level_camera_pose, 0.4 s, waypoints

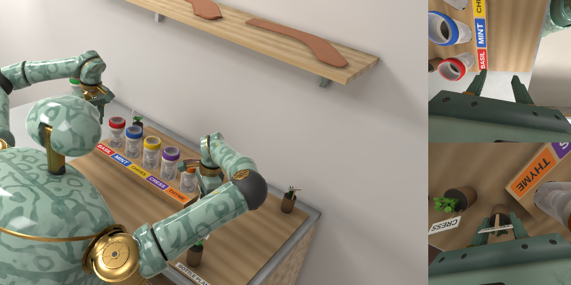R 97 860 1028, 0 100 0, -33 0 94, 42. L -307 748 1236, 0 100 0, -74 0 -67, 54. Base. Camera 929, 8 52 85, 99 -15 0
R524715507500600500467500594042 L423687559500600500426500433054 B500500500

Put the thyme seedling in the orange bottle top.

R524712507500600500467500594040
